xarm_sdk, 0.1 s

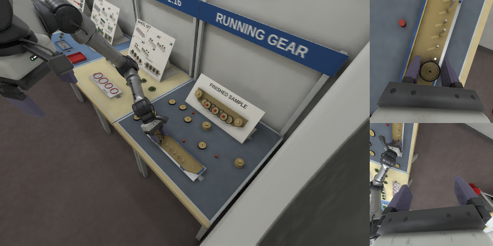R 496 38 537, 2 6 -100, 51 -86 -5, 94. L 445 339 48, 58 8 -81, 15 -99 1, 46. Base. Camera 894 21 799, -44 48 -76, 70 71 5
right.set_servo_cartesian([495.9, 37.6, 536.9, -177.4, -2.6, 30.6])
right.set_gripper_position(850)
left.set_servo_cartesian([445.2, 339.3, 47.6, 179.6, -35.8, 8.8])
left.set_gripper_position(417)
base.move(0.0, 0.0, 0.0)

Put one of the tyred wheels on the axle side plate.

right.set_servo_cartesian([496.0, 37.3, 537.2, -177.4, -2.6, 30.6])
left.set_servo_cartesian([445.2, 339.3, 42.6, 179.7, -35.8, 8.8])
left.set_gripper_position(308)
base.move(-0.1, 0.0, 0.0)
